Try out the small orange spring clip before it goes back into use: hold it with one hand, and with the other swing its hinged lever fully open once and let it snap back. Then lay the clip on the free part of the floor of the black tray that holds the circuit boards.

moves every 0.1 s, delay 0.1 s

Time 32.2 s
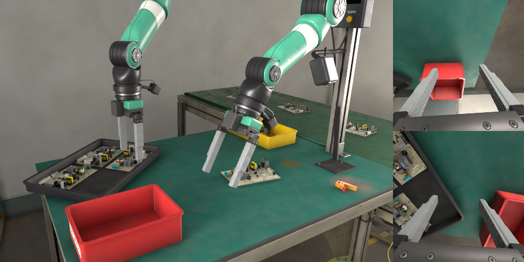C519 R461583447499600499559500420080e480473482 L515582410461588471559500420080e579491457

R500528499e500526500 L500527500e500526500
R500527499e500526500 L500526500e500526500
R500523499e503531505 L500521500e502525502
R499515499e506530510 L500514500e503519502
R500508500e505519509
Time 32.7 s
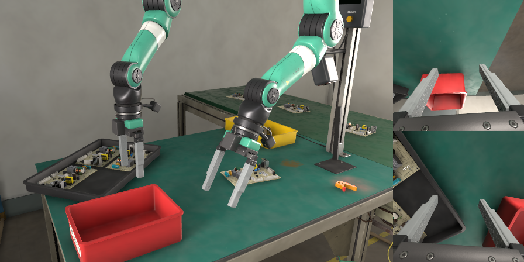C519 R461594447500600500559500420080e481486483 L515593410461588471559500419080e579503458

hold
hold
L500501500
hold
hold
R506501498499503499460 L500501508502500500470
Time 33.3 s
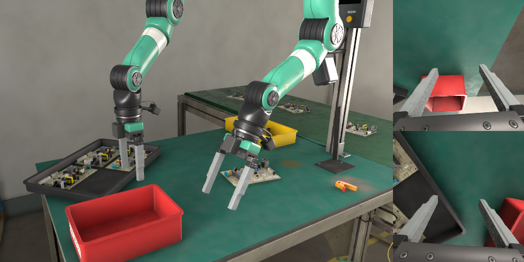C519 R461595447500600500559500420080e482491485 L515594410461588471559500420080e580506458

R515503495497507497460 L501503519504501501500
R529507492495513493460 L506505537508501501500
R541509490494518490460 L512507551511500502500
R551509488493522488460 L523508557515496501500
R558508487493523486469 L536509557517492500500
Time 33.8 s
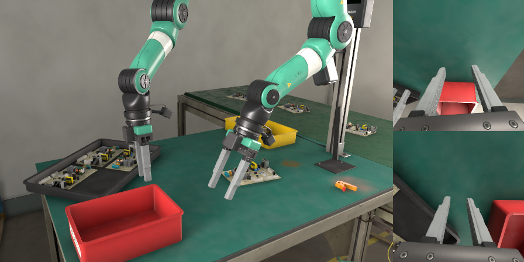C519 R472598444508599493544490411024e485494487 L517596424460590481559509420050e585504458

R561506488494523484500 L551509548518486497500
R562504490495522483500 L561509538517480495500e538483494
R563501493497521483500 L568507528516475494500e537481497
R563499497498520483500 L572506522514472493500e535479500
R563497499499518482500 L573505518513470492500
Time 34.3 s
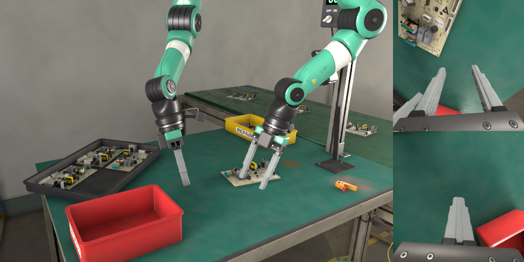C519 R500600440527594480506478403000e494500494 L543600443468595495580524445050e602498455

R563496503501517481500 L573504516512470492500
R562494506502516481500 L573503511512471492500
R562492510503515481500 L573501506511471491500
R561491514505513482500 L571499499509469491500
R560490518506512482500 L568498494508467490500
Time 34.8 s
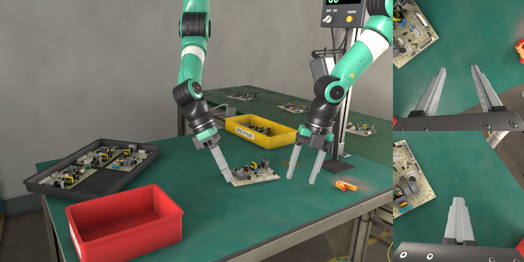C519 R529597442546584473474484405000e502504503 L577601449482598501598518492050e616488451

R558489521507510482500 L565498492506464491500
R556487524508509482500 L560497492504462491500
R551487526509508483500 L553496496503463492500
R544488526510507485500 L545496499502467493500
R532491521508505488500 L532497501501475495500
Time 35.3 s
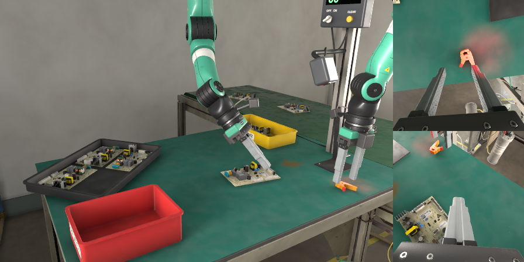C519 R554592453563573475458505409000e507507512 L605600446494600503588504548050e624479443

R522494515505503492500 L520498502500483497500
R511497509503501495500 L511499501500491498500
R504498503501500498500
hold
L499500500
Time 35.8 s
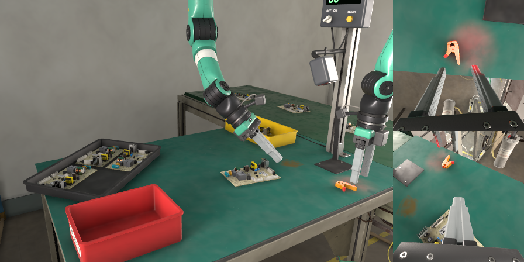C519 R562590458569569477455515412000e508507516 L612599446498600503576500565050e626477444

hold
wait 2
L500506501500498501474
L500513501501497501500
L499519501501497501500
L499520501501497501500
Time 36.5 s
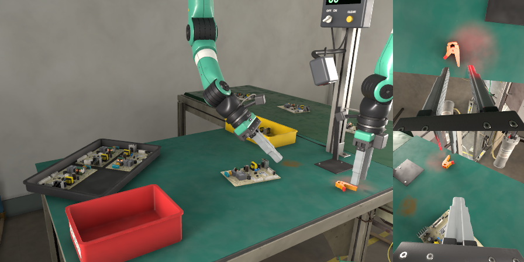C519 R561590458569569477455515412000e508507516 L612602447497600503575500567029e624479445

L500517501
L500511500
L500506500
L500502500
hold
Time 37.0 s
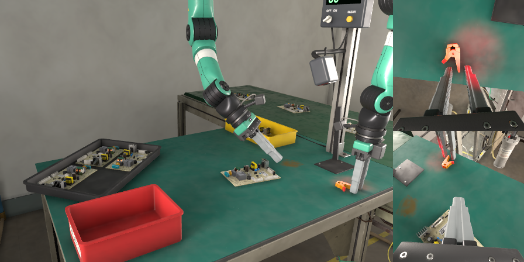C519 R561590458569569477455515412000e508507516 L612608447496600504573501568024e619485444

L501500500500500500476
hold
hold
hold
hold
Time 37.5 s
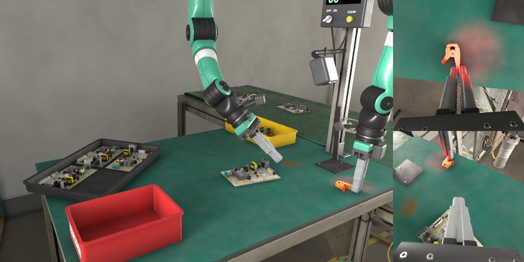C519 R561590458569569477455515412000e508507516 L612608447496600504573501568004e619485444

hold
L500496500500500500497
L499492500500501500508
L495486499501503501500
L487483497502505503500
R500501499 L474484495503511506508
R499501499 L461487494504516509500
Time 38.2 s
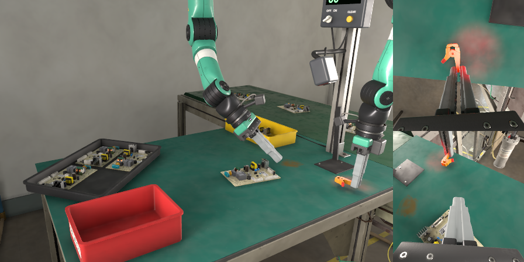C519 R561590458569569477455515412000e508507516 L610604447495600505575501566005e622481443

L450491497505521512500
R499500500499499500500 L445493501506524513500
R499501500 L445494506506525513500
L447494510506525513500
L454494514506523512500
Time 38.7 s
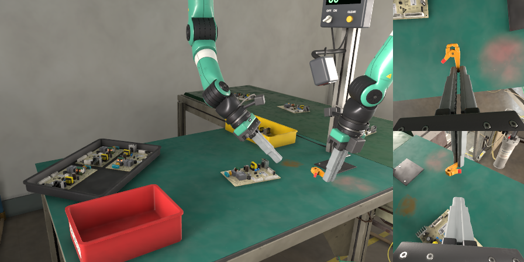C519 R561591457569568477456514411000e508507515 L589599446481597517592511539005e620481429

L462494515506521510500
L474495512504515507500
L484497508503509505500
hold
hold
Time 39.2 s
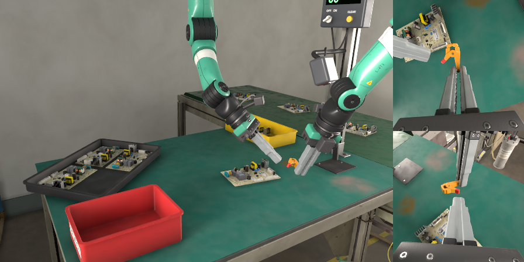C519 R561591457569568477456514411000e508507515 L573597451475592530597523512005e612485419

R500500500500500501500 L500500500500501500500
hold
hold
hold
hold
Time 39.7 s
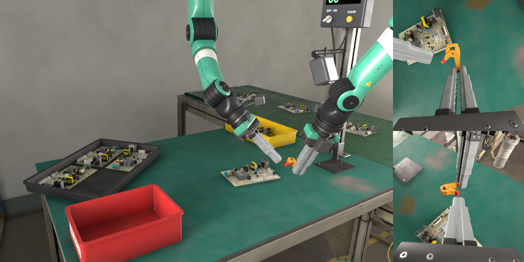C519 R561591457569569477456514411000e508507515 L572597452474591531597523511005e611485418

B504498494
B512495485
B522490474
B530486463
B537483453
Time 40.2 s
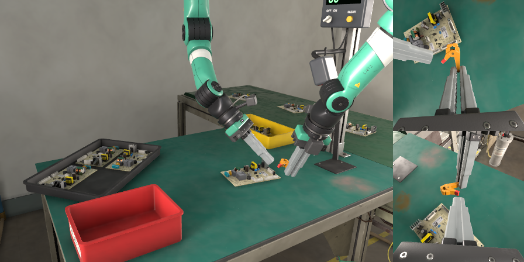C519 R553591455567569473451514414000e504507515 L564597448476591533597523505005e603485414

B544479445
B549476437
B554473431
B558471426
B560469423
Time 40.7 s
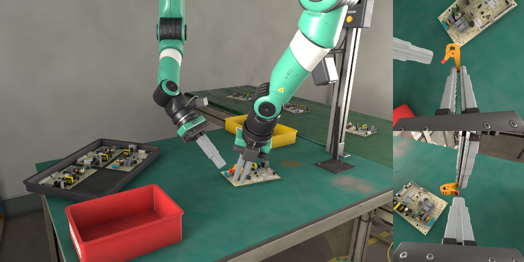C519 R517591448559569459433514427000e484507518 L526597439484591537596523483005e559485397

B561468421
B561468421
B561469422
R500500501 B558471425
B555473430
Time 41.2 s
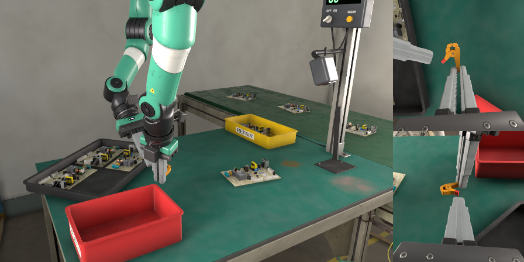C519 R469591452545569443415514450000e458507528 L475597441496591540587523456005e495485391

B550475436
B545478443
L501500500 B539481451
B531485460
B523489470
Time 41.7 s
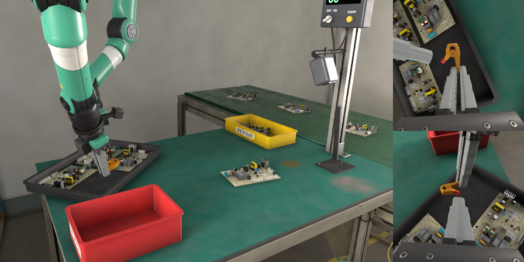C519 R435591464531569435406514470000e441507541 L439597452505591540575523438005e445485399

B515494481
B507498492
hold
hold
hold
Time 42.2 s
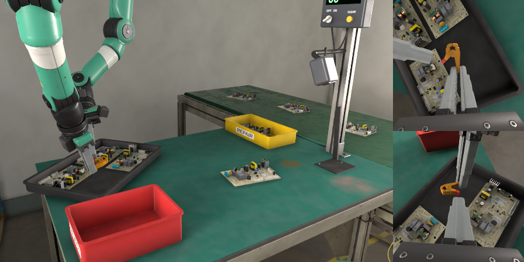C519 R429591467528569433404514474000e437507545 L432597455507591540572523435005e432485403

hold
R501501497500501500500 L500500500500500500490
R502502494500502500500
R503504490500503501500
R503505489
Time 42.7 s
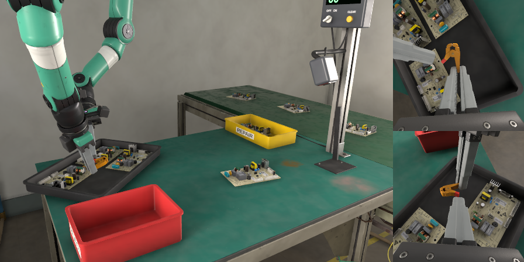C519 R429591466527569433404514476000e437507545 L432597455506591540572523435005e432485403

R502505489500502501500
R501504489
R501503490
R502503491
R503503492
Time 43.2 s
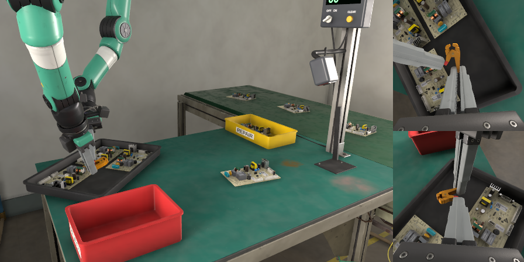C519 R430593461524569432403513478000e435506540 L432597454507592539572523434004e432485403

R504503493
R503502495
R503501496
hold
R502500498
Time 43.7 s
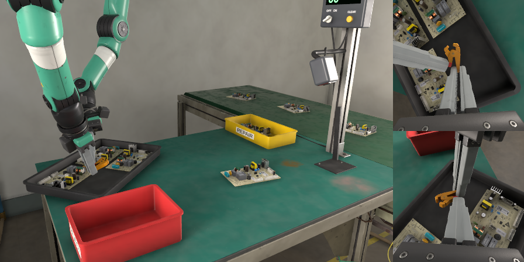C519 R430594459524569432403513478000e434505536 L432597454507592539572522434004e432485403

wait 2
R498500498
R493500498
R489501497
R486500497500500500500
R487495503
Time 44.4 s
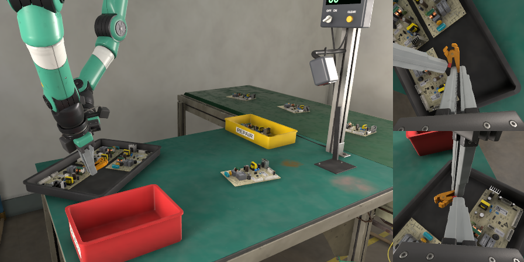C519 R429594459525569432403513477000e432504534 L432597454506592539572523434004e432485404

R489489510
R492484517
R493482518
R495487513
hold
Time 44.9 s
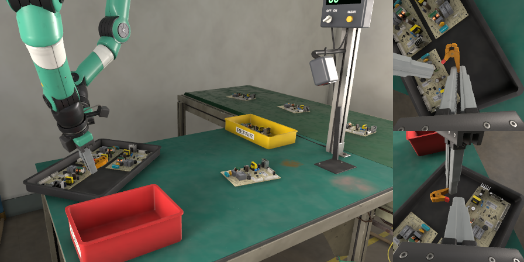C519 R424589463525569433403513477000e435507542 L432597455507591540572524435004e432485403

hold
hold
hold
R496498502499501500540 L504503500497500500508
R491495505499503500540 L509506499493500500500
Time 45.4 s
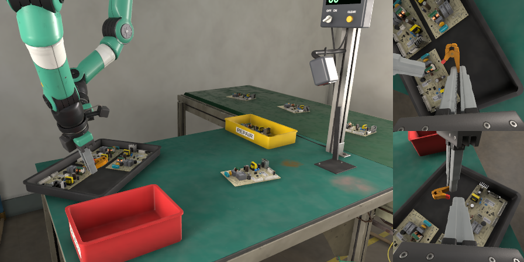C519 R423588465525569432403513478000e436507545 L432597455506592540572523435004e432485403

R484491510498505500540 L512507496486500501500
R479488512497507500540 L511507491480500501500
R478487513497508500540 L505505485477500502508
R480489513497507501540 L499504482479500502500
R487492509498505501532 L497509484485501501500
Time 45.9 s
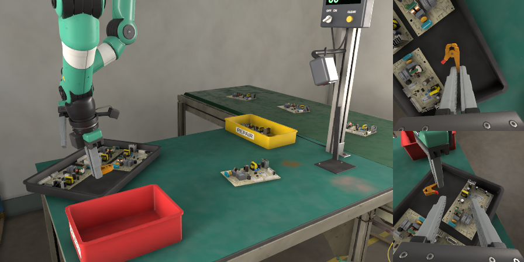C519 R415583469519567428402513486055e438508549 L436600451505599515572507431005e448487411

R492496505 L497515490491501501500
L499518495
L500515499
L500510500
L500506500
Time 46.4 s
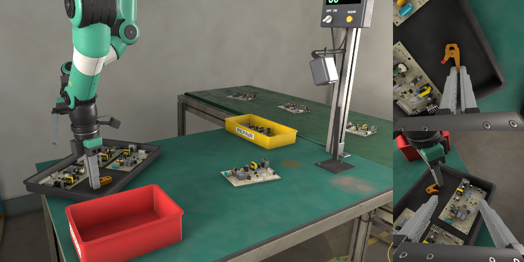C519 R412582471516566426401512489080e440508551 L435606447504600504571500430005e452492420

L500503500
hold
hold
L500501500500499500519
hold
hold
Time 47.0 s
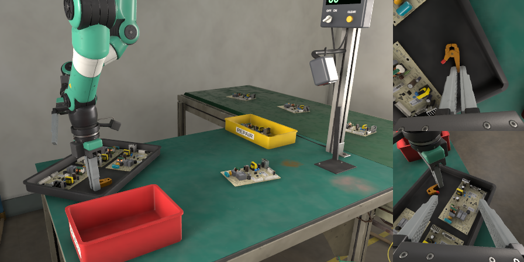C519 R412582471516566426401512489080e440508551 L435607447504600504571500430005e451492421

hold
L500499500
L500494500
L500487500500500500540
L500476500500501500540
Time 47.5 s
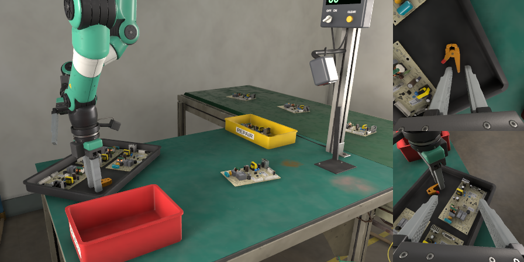C519 R412582471516566426401512489080e440508551 L435607447504600504572500430024e451492420

L501466499500501500540
L501459499500501500528
L502457499
L502466499
L502477499501500499500
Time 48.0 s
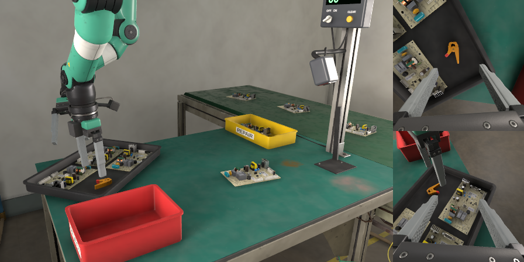C519 R412581471516566426401512489080e440508551 L435591447504600504571500429080e457484413

hold
L500496500
hold
hold
hold
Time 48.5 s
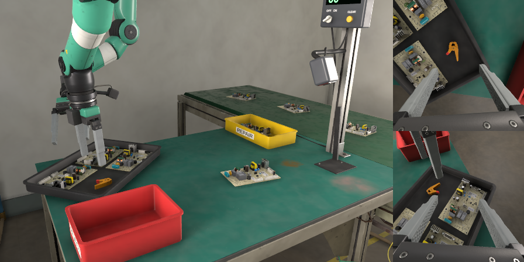C519 R412582471516566426401512489080e440508551 L436585447505600505571500429080e458480410

hold
hold
hold
hold
hold
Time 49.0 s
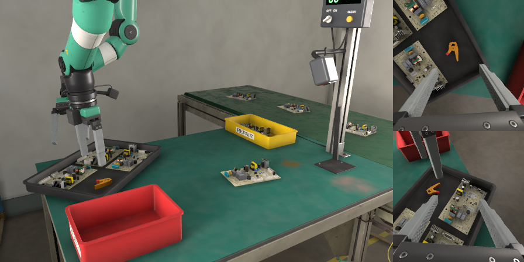C519 R412582471516566426401512489080e440508551 L436585447505600505571500429080e458480410

hold
hold
hold
hold
hold
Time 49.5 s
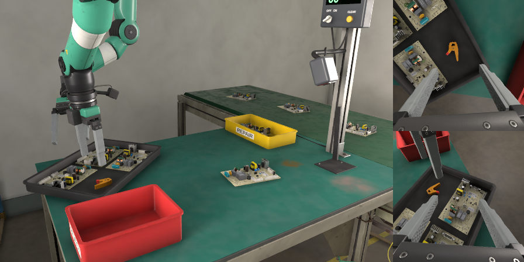C519 R412582471516566426401512489080e440508551 L436585447505600505571500429080e458480410

done
